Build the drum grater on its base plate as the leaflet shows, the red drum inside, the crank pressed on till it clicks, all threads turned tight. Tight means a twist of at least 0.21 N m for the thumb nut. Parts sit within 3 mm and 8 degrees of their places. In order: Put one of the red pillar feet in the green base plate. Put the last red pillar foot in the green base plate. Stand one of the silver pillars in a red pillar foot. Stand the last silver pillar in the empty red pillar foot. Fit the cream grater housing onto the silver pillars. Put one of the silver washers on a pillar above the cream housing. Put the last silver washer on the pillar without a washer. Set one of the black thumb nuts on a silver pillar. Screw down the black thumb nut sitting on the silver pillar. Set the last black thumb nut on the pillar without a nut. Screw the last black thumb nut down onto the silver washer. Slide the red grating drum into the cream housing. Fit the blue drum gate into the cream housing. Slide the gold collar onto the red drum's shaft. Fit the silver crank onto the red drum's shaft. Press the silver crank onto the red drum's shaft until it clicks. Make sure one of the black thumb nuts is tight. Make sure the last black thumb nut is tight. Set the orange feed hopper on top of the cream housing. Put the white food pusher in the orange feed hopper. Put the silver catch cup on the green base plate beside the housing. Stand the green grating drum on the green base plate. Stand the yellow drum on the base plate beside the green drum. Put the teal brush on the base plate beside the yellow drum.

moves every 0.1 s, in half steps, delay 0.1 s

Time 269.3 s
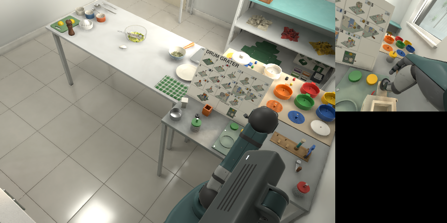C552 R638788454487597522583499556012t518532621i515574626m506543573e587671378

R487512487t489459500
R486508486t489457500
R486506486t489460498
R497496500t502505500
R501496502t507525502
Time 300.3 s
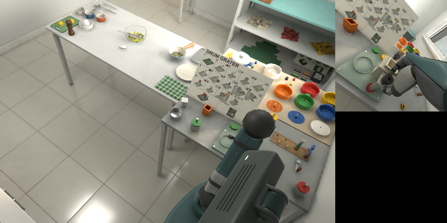C552 R617790427500600500560500580022t513519624i518569625m506544574e577661367

Rt491508500i509492500
Rt499509500i500491499
Rt506511500i495490498
Rt507510499i494490497
Rt507505500i495493498
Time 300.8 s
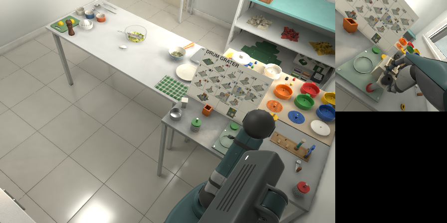C552 R617790427500600500560500580006t501530624i530558625m506544574e577661367

Rt508504499i495494498
Rt509503499i494495498
Rt510504499i493495498
Rt511504498i493495497
Rt511506498i493494497
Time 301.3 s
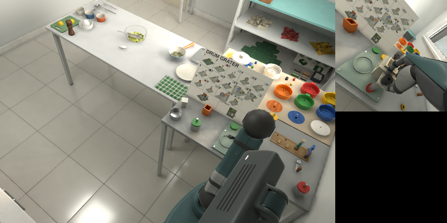C552 R617790427500600500560500580010t505527624i526560626m506544574e577661367

Rt511507498i493493497
Rt510508498
hold
Rt503497500i498503500
Rt502495500i499506500
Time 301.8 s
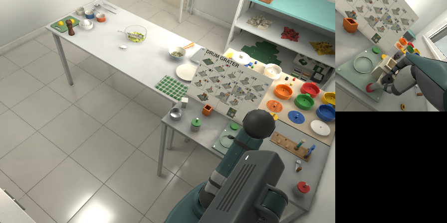C552 R617790427500600500560500580015t515524624i516563625m506544574e577661367

R500500500t500495500i500505500
Rt493497500i506503500
Rt486502500i513498500
Rt483506500i516494500
Rt488508500i512492500
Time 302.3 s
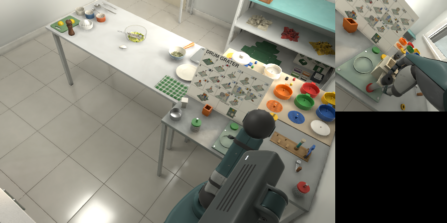C552 R617790427500600500560500580022t510519624i521568625m506544574e577661367

Rt496509500i504492500
Rt504510500i497490499
Rt507511499i494490497
Rt507506500i494493498
Rt507504500
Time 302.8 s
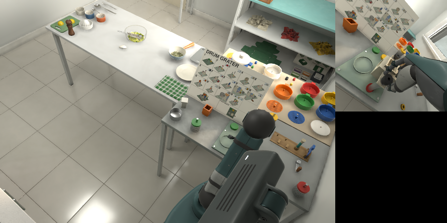C552 R617790427500600500560500580005t501530624i530558625m506544574e577661367

Rt508503500i494495498
Rt509504499i494495497
Rt510504498i493495497
Rt511505498i493494497
Rt511506498i493493498
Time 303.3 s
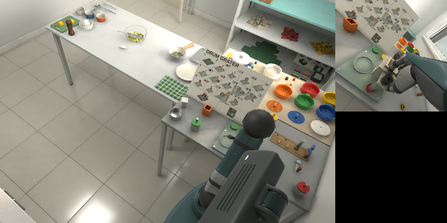C552 R617790427500600500560500580011t506527624i525561625m506544574e577661367

Rt510507498i494493498
Rt509508498
Rt504498500i497502500
Rt503495500i499505500
Rt501495500i499505500
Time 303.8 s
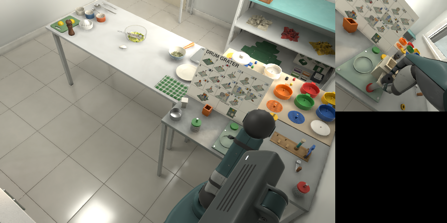C552 R617790427500600500560500580015t516523624i515564625m506544574e577661367

Rt496496500i504504500
Rt488500500i510500500
Rt483505500i515496500
Rt484507500i514493500
Rt492509500i507492499
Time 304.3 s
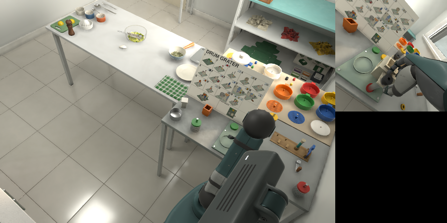C552 R617790427500600500560500580021t506520624i524567626m506544574e577661367

Rt501510500i499490499
Rt507511499i495489497
Rt509507500i495492498
Ri495493498
R499500498t508504500i494494498
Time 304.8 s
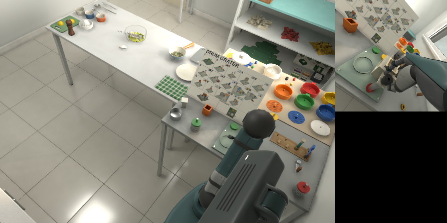C552 R617790427500600500560500580005t501530624i530558625m506544574e577661367

Rt509504499i494495497
Rt510503498i493495497
Rt512504498i493494497
Rt512505499i492493498
Rt511506499i493492498
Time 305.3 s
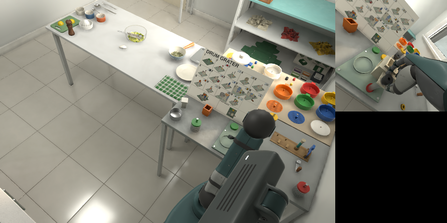C552 R617791427500600500560500580011t506527624i523562625m506544574e577661367

Rt510508498i496492498
Rt505498500i497500500
Rt503496500i499503500
Rt502494500i499505500
Rt499496500i502504500
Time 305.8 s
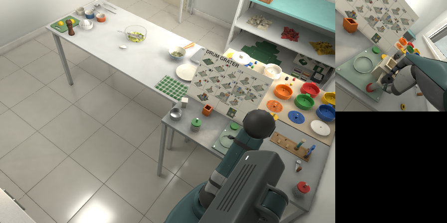C552 R617790426500600500560500580017t516523624i515565626m506544574e577661367

Rt492498500i508502500
Rt485503500i514497500
Rt483507500i515493500
Rt489508500i510492499
Rt497509500i502491499
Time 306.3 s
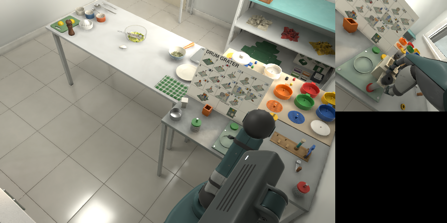C552 R617790426500600500560500580018t503521624i528566626m506544574e577661367

Rt505511499i496490498
Rt507510499i494490498
Rt508505500i495493498
Ri495494498
Rt508504499i494494497
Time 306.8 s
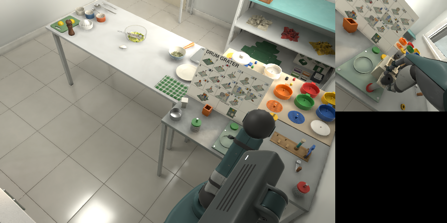C552 R617790427500600500560500580006t502530624i530558626m506544574e577661367

Rt509504499i493495497
Rt511504498i493495497
Rt512505498i493494497
Rt512506498i493493497
Rt510507498
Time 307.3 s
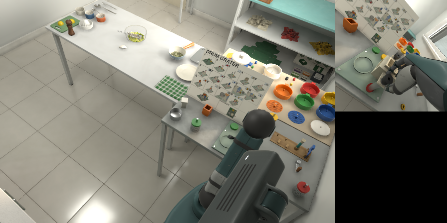C552 R617791427500600500560500580013t508526624i522563625m506544574e577661367

Rt509508498i497492498
Rt504498500i497502500
Rt503495500i498505500
Rt501495500
Rt495496500i505503500
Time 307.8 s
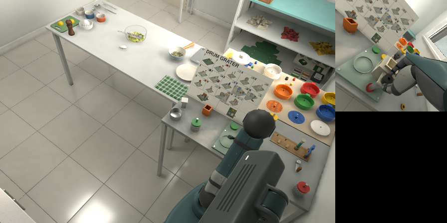C552 R617790426500600500560500580017t516522624i515566625m506544574e577661367

Rt487500500i512499500
Rt483505500i516495500
Rt486508500i513492500
Rt494509500i505492499
Rt502510500i498490499
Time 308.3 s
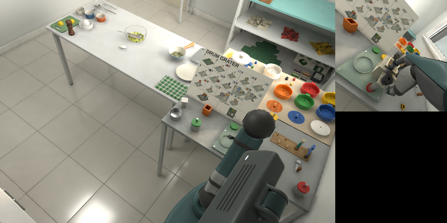C552 R617790426500600500560500580016t500523624i530564625m506544574e577661367

Rt507511500i494490498
Rt508507500
Rt507504500i495494498
Rt508504499i495494497
Rt509503499i494495497
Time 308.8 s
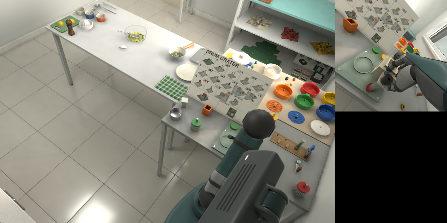C552 R617790427500600500560500580006t502530624i529559625m506544574e577661367

Rt510504498i493495497
Rt511504499i492494498
Rt511506499i492493498
Rt511507498
Rt509508498
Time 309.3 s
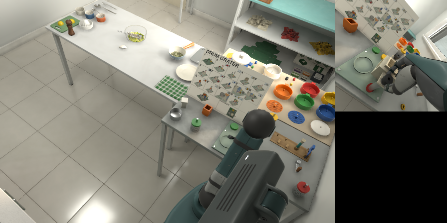C552 R617790427500600500560500580014t510525624i520563626m506544574e577661367

Rt505499500i498501500
Rt503496500i498504500
Rt502495500i498505500
Rt498496500i502504500
Rt490499500i509501500
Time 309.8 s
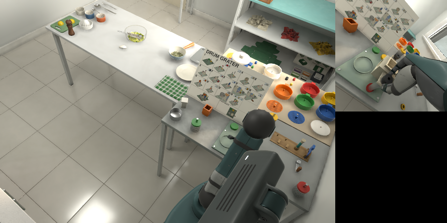C552 R617790426500600500560500580019t516521624i515567626m506544574e577661367

Rt484504500i515496500
Rt484507500i515493500
Rt491508499i509492499
Rt499509499i500491498
Rt506511499i495490497
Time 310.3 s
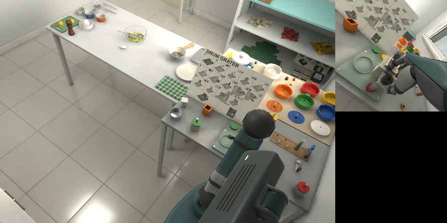C552 R617790426500600500560500580013t499525624i532562626m506544574e577661367

Rt507510500i494490498
Rt507505500i495493498
Rt508504500i495494498
Rt509503499i494495497
Rt510503499i493495498
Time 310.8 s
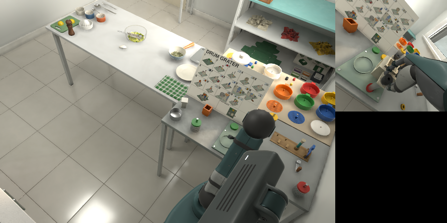C552 R617790427500600500560500580006t502530624i529559625m506544574e577661367

Rt511504499i493495498
Rt511505499i493494498
Rt510507498i493493497
Rt510508498
hold
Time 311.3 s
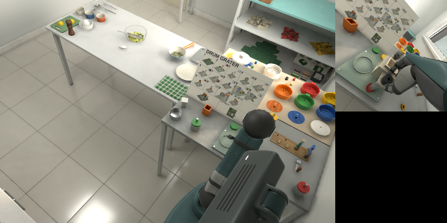C552 R617790427500600500560500580014t511525624i519563626m506544574e577661367

R500500500t503497500i498503500
Rt502494500i499505500
Rt500494500i500505500
Rt493497500i506503500
Rt486502500i513498500
